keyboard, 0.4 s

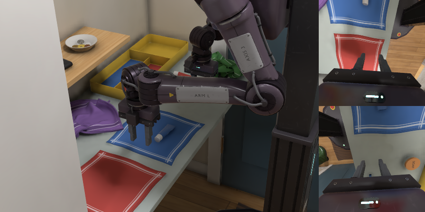R 119 916 1470, 0 100 0, -88 0 48, 40. L -82 853 1113, 0 100 0, 88 0 -48, 40. Base. Camera 995, -2 55 83, 100 3 0

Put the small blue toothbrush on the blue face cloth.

R> d51 f5 w60
